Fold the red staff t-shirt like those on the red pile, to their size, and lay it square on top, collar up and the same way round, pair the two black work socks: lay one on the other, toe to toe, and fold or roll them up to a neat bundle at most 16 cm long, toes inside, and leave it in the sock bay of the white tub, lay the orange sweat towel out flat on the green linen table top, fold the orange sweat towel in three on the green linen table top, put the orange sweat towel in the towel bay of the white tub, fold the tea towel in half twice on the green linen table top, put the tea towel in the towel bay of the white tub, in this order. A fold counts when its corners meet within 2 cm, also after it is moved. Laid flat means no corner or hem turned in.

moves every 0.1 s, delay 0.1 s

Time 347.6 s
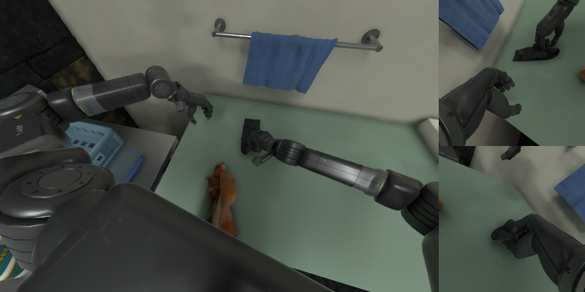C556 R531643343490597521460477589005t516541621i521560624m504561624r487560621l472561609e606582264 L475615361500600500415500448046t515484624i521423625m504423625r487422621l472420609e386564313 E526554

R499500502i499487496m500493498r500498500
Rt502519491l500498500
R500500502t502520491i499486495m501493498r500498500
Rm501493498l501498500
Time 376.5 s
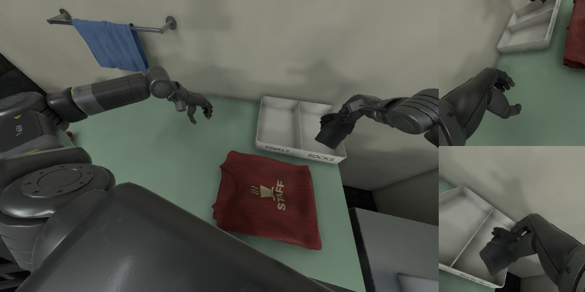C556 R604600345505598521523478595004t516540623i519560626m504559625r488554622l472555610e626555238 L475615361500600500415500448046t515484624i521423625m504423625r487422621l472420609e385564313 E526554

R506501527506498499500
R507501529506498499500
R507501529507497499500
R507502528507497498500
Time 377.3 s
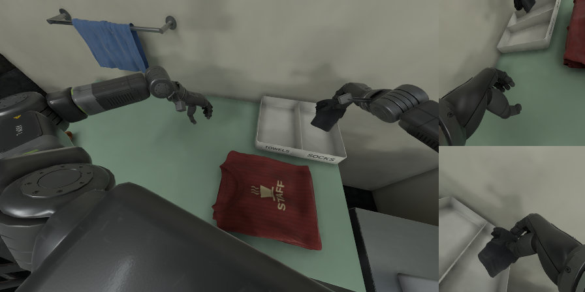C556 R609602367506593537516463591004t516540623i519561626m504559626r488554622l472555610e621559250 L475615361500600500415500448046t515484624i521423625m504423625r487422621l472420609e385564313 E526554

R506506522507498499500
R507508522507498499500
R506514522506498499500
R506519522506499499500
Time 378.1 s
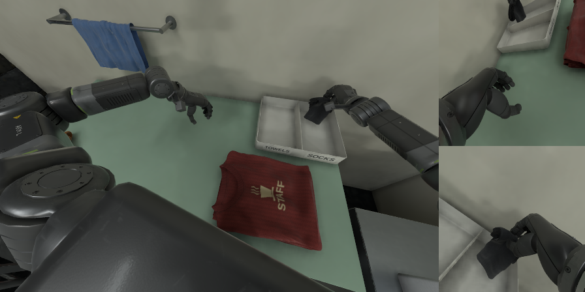C556 R613615384507586551512449585004t516541623i519561626m504559626r488554622l472555610e612571261 L475615361500600500415500448046t515484624i521423625m504423625r487422621l472420609e385564313 E526554

R497519485501500500500
R495511478
R495505472499501500500
R494504470498500500500e514505475
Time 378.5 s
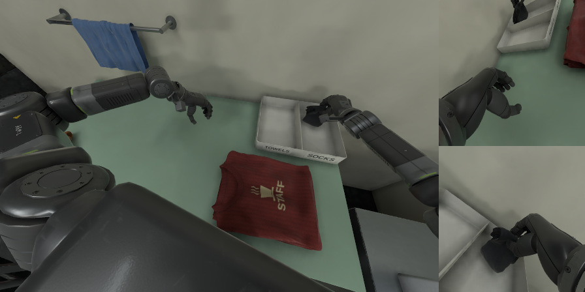C556 R611622378507585552511447584004t516541623i519561626m504559626r488554622l472555610e612580257 L475615361500600500415500448046t515484624i521423625m504423625r487422621l472420609e385564313 E526554

R494505472497500500500
R494508476497500501500
R495509483
R498506489
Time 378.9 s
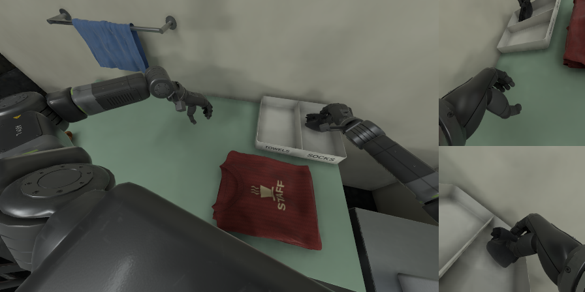C556 R609625368507587549512451586004t516541623i519561626m504559626r488554622l472555610e616582248 L475615361500600500415500448046t515484624i521423625m504423625r487422621l472420609e385564313 E526554

R499502495499499500500
R500500497
hold
hold
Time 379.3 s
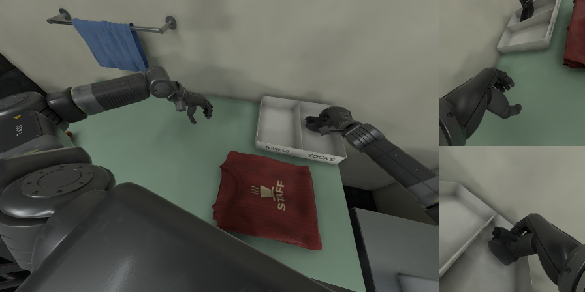C556 R609626367506588548511452587004t516541623i519561626m504559626r488554622l472555610e617582246 L475615361500600500415500448046t515484624i521423625m504423625r487422621l472420609e385564313 E526554

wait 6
R500500497
R499502495499500500500
R498506491498500500500
R497509488496500501500
R497512486495501501500
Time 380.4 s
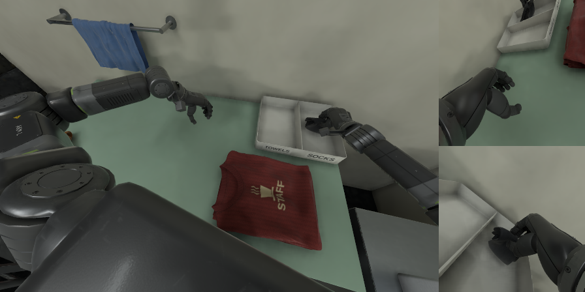C556 R608627365506588547511453587004t516541623i519561626m504559626r488554622l472555610e617582245 L475615361500600500415500448046t515484624i521423625m504423625r487422621l472420609e385564313 E526554

R497513485494501501500
R497514485494500501500
R498515486494500501500
R497515487494500501500
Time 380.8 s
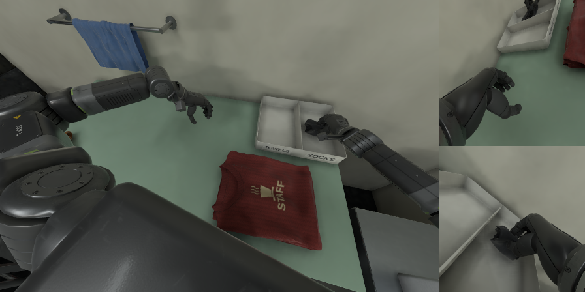C556 R607633360505591540512460591004t516541623i519561626m504559626r488554622l472555610e618582243 L475615361500600500415500448046t515484624i521423625m504423625r487422621l472420609e385564313 E526554

R497513489494500501500
R498510492
R499506495497500500500
hold
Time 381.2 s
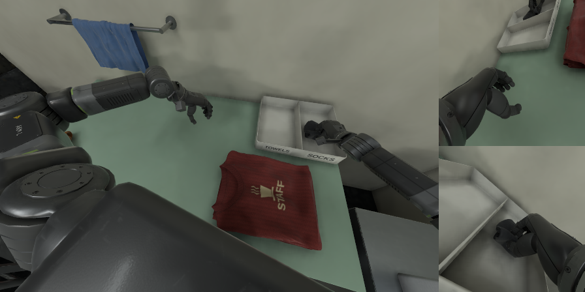C556 R606638356504594534513466593004t516541623i519561626m504559626r488554622l472555610e619582242 L475615361500600500415500448046t515484624i521423625m504423625r487422621l472420609e385564313 E526554

R500500498i501481493
hold
Rl500499500
Rr500498499
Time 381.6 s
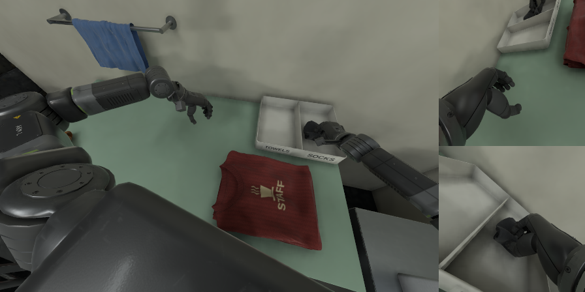C556 R606639355505595532513468594004t517540623i522560626m504559625r488554622l472555610e619582242 L475615361500600500415500448046t515484624i521423625m504423625r487422621l472420609e385564313 E526554

hold
Ri497482493
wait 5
R500499498t501519492i500485495m501493497r500500499l500501500
R500499498499500501500t499505499i500493498m501498499r500504500l500505500
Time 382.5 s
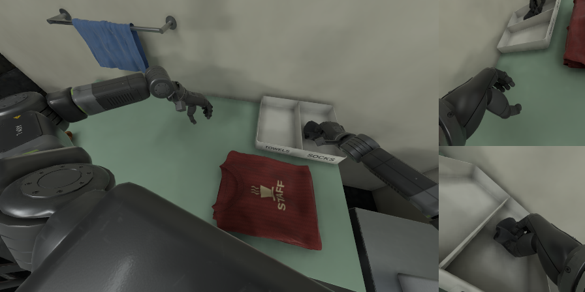C556 R606639355505595532512468594004t517540623i521560626m504559625r487554622l472554610e619582242 L475615361500600500415500448046t515484624i521423625m504423625r487422621l472420609e385564313 E526554

R500499497498500501500t499495501i500498499m500501500r500506500l501506500
R500499497t498494501i500500499r500506500l500506500
R500499497498500500500t498493500i500502499m500503499r500505500l500506500
R500499497498500500500l500504500
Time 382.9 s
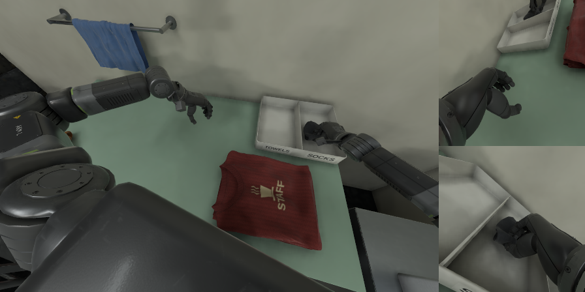C556 R605639354504595530513469594012t516533625i521560625m504560626r487560622l472561610e619581242 L475615361500600500415500448046t515484624i521423625m504423625r487422621l472420609e385564313 E526554

R500498497498500500500t499494500i500504500m500505500r500504500l500505500
R499498496498500500500t500497500m500505500
R499498496498500500500t500497500i500504500m500505500r500505500l500505500
R499498496498500501500i500503500
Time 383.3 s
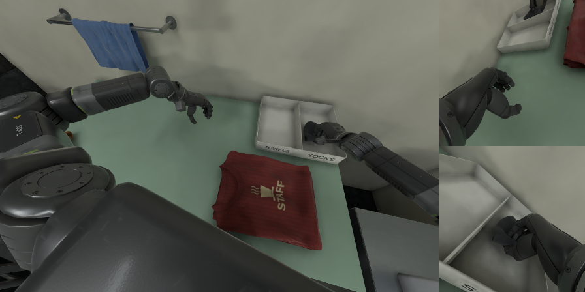C556 R605639353504596527513472595023t514528624i521565625m504566625r487565622l472567610e620580243 L475615361500600500415500448046t515484624i521423625m504423625r487422621l472420609e385564313 E526554

R500498496497500501500t500497500i500504500m500503500r500504500l500504500
R500497496497500501500r500503500l500503500
R499496496497500500500t501496500i500504500m500504500r500504500l500504500
R499495496497500500500m500502500
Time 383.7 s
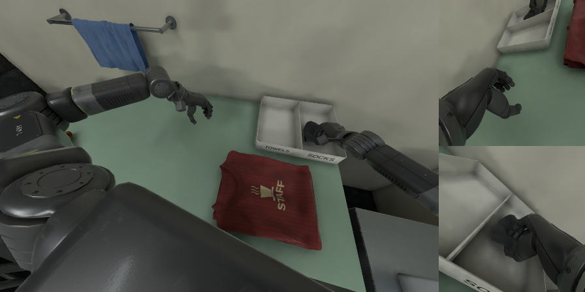C556 R605639352503597524513476596029t514525624i521569625m504569625r487569622l472571610e620579243 L475615361500600500415500448046t515484624i521423625m504423625r487422621l472420609e385564313 E526554

R499493496497500500500t500496500i500504500m500504500r500504500l500504500
R499490496497500500500t500497500e503488501
R498482496t500496500i500503500m500504500r500504500l500504500
R497474495498500501500i500502500
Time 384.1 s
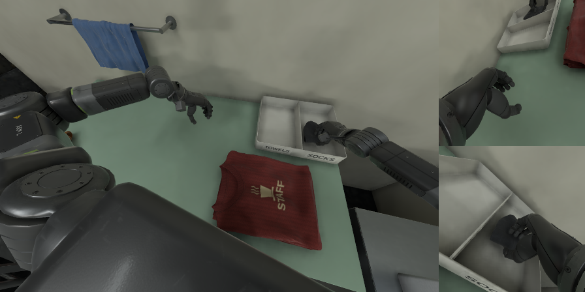C556 R605636350503598520513480597038t515521624i521573625m504574625r487574622l472576610e621576243 L475615361500600500415500448046t515484624i521423625m504423625r487422621l472420609e385564313 E526554

R495468495497500501500t500497500i500503500m500502500r500503500l500503500
R495467495t500497500m500502500
R493469495497500500500t500498500
R491472495i500501500r500501500l500501500
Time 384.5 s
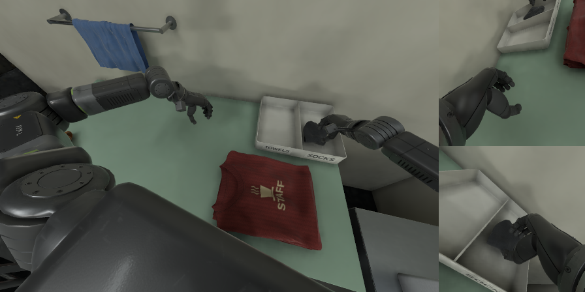C556 R603625349502598517513483598044t515517624i521576625m504577625r487577622l472579610e623570243 L475615361500600500415500448046t515484624i521423625m504423625r487422621l472420609e385564313 E526554

R488474495498500501500t500499500
R488478495498500501500
R490483496e501489502
R494489497
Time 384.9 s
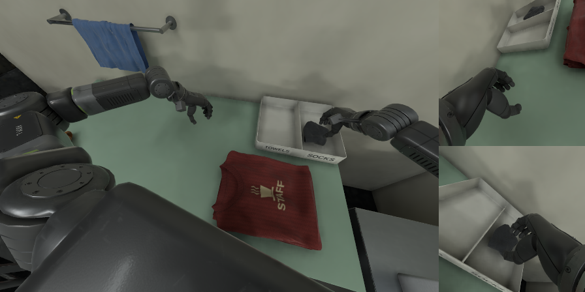C556 R599616347502599514513486598046t515516624i521577625m504577625r487578622l472580610e623566243 L475615361500600500415500448046t515484624i521423625m504423625r487422621l472420609e385564313 E526554

R497494498
hold
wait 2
R496498495499499500500
R489497491498497500500
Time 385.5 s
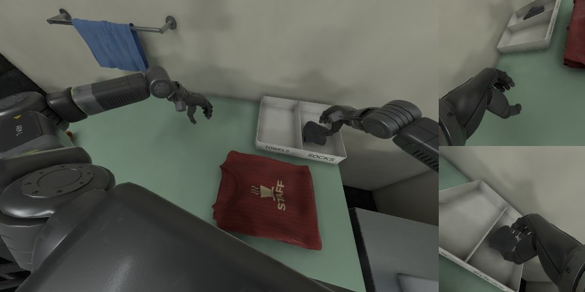C556 R597614347502599514513486598046t515516624i521577625m504577625r487578622l472580610e624564243 L475615361500600500415500448046t515484624i521423625m504423625r487422621l472420609e385564313 E526554

R478494482497495500500
R469493475496493500500
R464492470495492500500
R462492470494491500500
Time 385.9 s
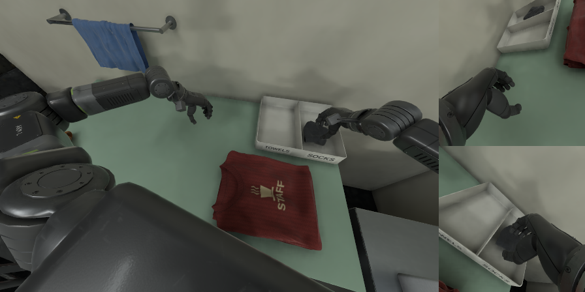C556 R590612341501599511508489599046t515516624i521577625m504577625r487578622l472580610e624563241 L475615361500600500415500448046t515484624i521423625m504423625r487422621l472420609e385564313 E526554

R462492470494491500500e501491500
R464492471494492501500
R472494477495494501500
R482496485497496500500
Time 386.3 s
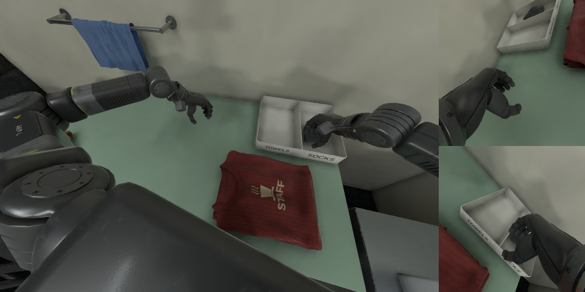C556 R576609330500600503496497600046t515516624i521577625m504577625r487578622l472580610e625560241 L475615361500600500415500448046t515484624i521423625m504423625r487422621l472420609e385564313 E526554

R492497493498498500500
R497498497
hold
hold
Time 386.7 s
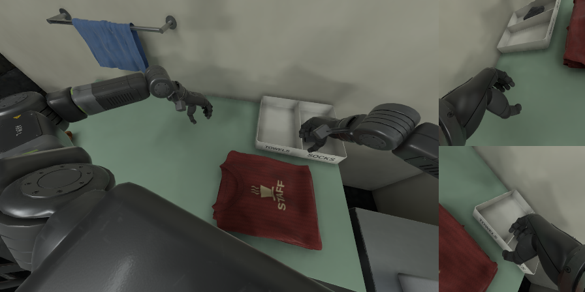C556 R571608326500600500493500600046t515516624i521577625m504577625r487578622l472580610e625559241 L475615361500600500415500448046t515484624i521423625m504423625r487422621l472420609e385564313 E526554

B499502500
B497507502
B493514504
B489522506
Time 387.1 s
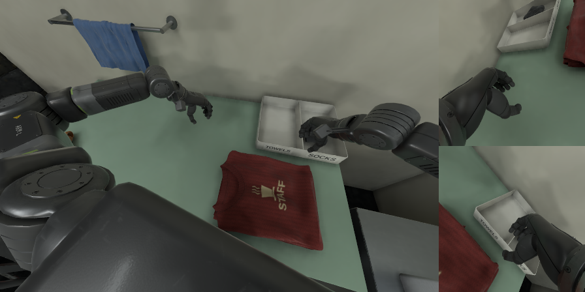C556 R570609326500600500493500600046t515516624i521577625m504577625r487578622l472580610e624559241 L475615361500600500415500448046t515484624i521423625m504423625r487422621l472420609e385564313 E526554

B486530508
B483537510
B479543511
B476549512
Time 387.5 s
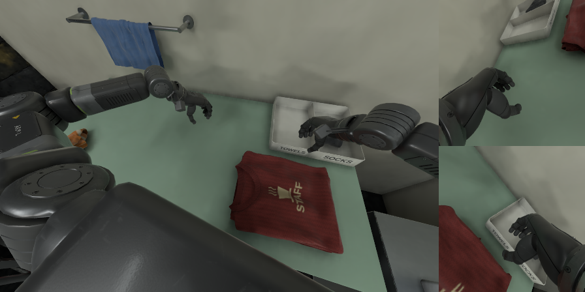C556 R570608326500600500493500600046t515516624i521577625m504577625r487578622l472580610e627559241 L475615361500600500415500448046t515484624i521423625m504423625r487422621l472420609e387564313 E526554

B474554514
B473557515
B471561516
B469564516
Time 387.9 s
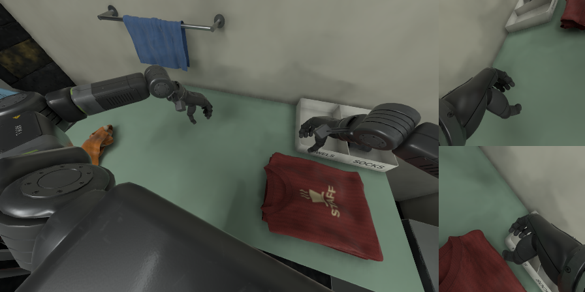C556 R570608326500600500493500600046t515516624i521577625m504577625r487578622l472580610e628559241 L475615361500600500415500448046t515484624i521423625m504423625r487422621l472420609e389564313 E526554

B468565517
B468565517
B468565517
B469564517
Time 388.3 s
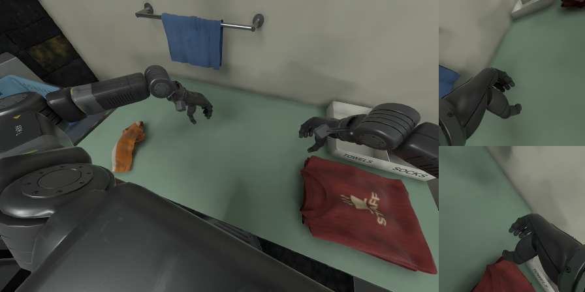C556 R571608326500600500493500600046t515516624i521577625m504577625r487578622l472580610e629559240 L475615361500600500415500448046t515484624i521423625m504423625r487422621l472420609e390564313 E526554

B470562517
B472559516
B474555514
B475551513
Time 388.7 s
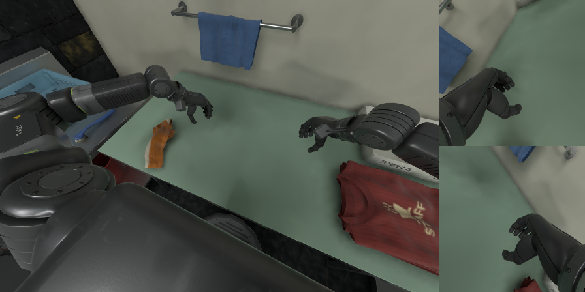C556 R571608326500600500493500600046t515516624i521577625m504577625r487578622l472580610e629559240 L476615361500600500415500448046t515484624i521423625m504423625r487422621l472420609e390564313 E526554

B478544511
B482538510
B485532508
B488525507
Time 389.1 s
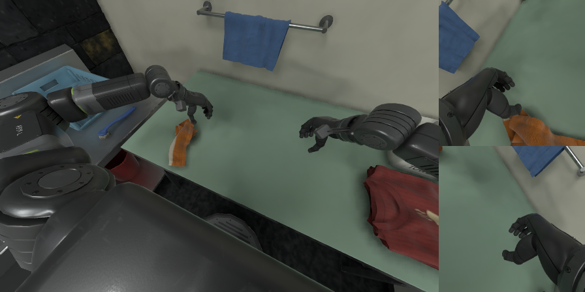C556 R571608326500600500493500600046t515516624i521577625m504577625r487578622l472580610e628559241 L476615361500600500415500448046t515484624i521423625m504423625r487422621l472420609e389564314 E526554

B492518505
B496510503
hold
hold
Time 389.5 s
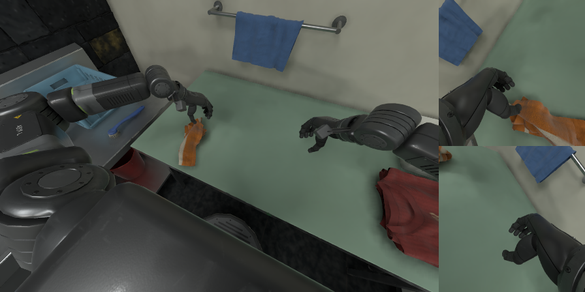C556 R571608326500600500493500600046t515516624i521577625m504577625r487578622l472580610e626559241 L476615361501600500415501448046t515484624i521423625m504423625r487422621l472420609e387564313 E526554

hold
hold
hold
hold
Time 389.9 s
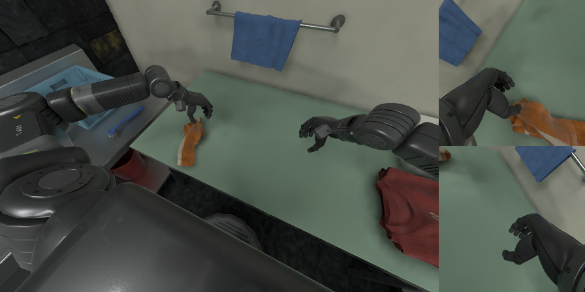C556 R570609326500600500493500600046t515516624i521577625m504577625r487578622l472580610e624559241 L475615361500600500415500448046t515484624i521423625m504423625r487422621l472420609e385564313 E526554

hold
hold
hold
B500503500
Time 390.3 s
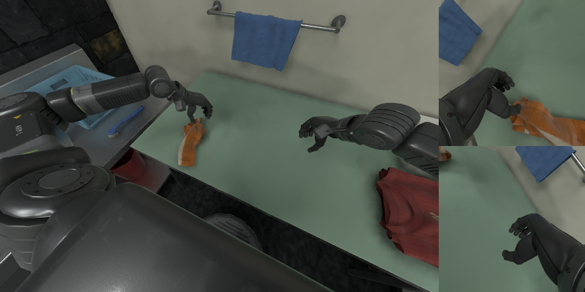C556 R571608326500600500493500600046t515516624i521577625m504577625r487578622l472580610e625559241 L475615361500600500415500448046t515484624i521423625m504423625r487422621l472420609e385564313 E526554

B499512500
B497526499
B496539499
B495549499
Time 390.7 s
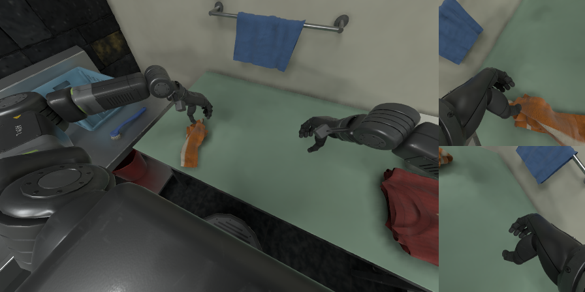C556 R570609326499600500493500600046t515516624i521577625m504577625r487578622l472580610e622559242 L474614362499600500415500448046t515484624i521423625m504423625r487422621l472420609e383564314 E526554

B495554499
B495553499
B495547499
B496538499
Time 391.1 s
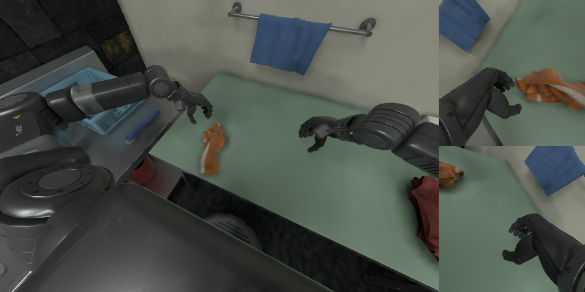C556 R571608326500600500493500600046t515516624i521577625m504577625r487578622l472580610e626559241 L476615361500600500415500448046t515484624i521423625m504423625r487422621l472420609e386564313 E526554

B497526499
B499512500
hold
hold
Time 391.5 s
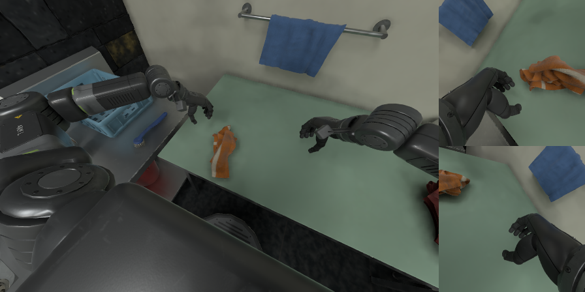C556 R572608325500600500493500600046t515516624i521577625m504577625r487578622l472580610e627559240 L477615361501600500415500448046t515484624i521423625m504423625r487422621l472420609e387564313 E526554

hold
hold
hold
hold
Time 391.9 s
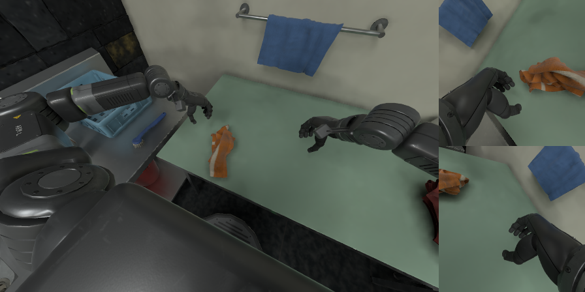C556 R570609326500600500493500600046t515516624i521577625m504577625r487578622l472580610e624559242 L475615361500600500415500448046t515484624i521423625m504423625r487422621l472420609e385564313 E526554

hold
hold
R500499499501499500500 L502499497
R498499500502497501500 L502499494500501500500
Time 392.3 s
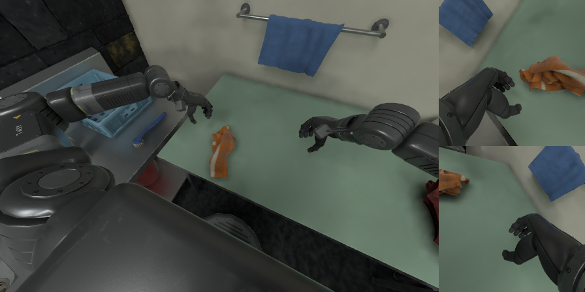C556 R571608326500600500493500600046t515516624i521577625m504577625r487578622l472580610e625559241 L475615361500600500415500448046t515484624i521423625m504423625r487422621l472420609e385564313 E526554

R494499502503494502500 L503499489500503500500
R492500504505491503500t500501500 L505499485500505500500
R489500505506489503500 L507500481500505500500
R488501505507488503500m500501500r500499500l500499500 L507501479500505500500
